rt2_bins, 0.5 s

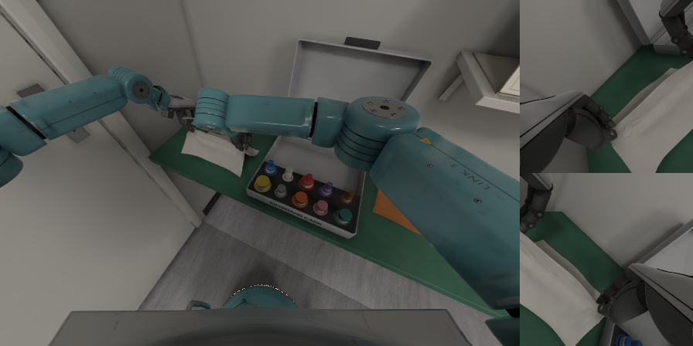R 572 55 91, 0 0 -100, 89 -46 0, 0, tips 13 40 123, 20 50 125, 4 51 124. L 664 233 91, 0 0 -100, -89 46 0, 0, tips 16 -40 123, 22 -53 125, 4 -51 123. Base. Camera 176 0 490, 59 0 -81, 0 -100 0

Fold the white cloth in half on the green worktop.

0 122 131 152 128 128 128 255 128 128 128 128 127 127 128 128 128 122 131 152 130 129 128 255 128 128 128 128 128 128 128 128 128 128 128 128
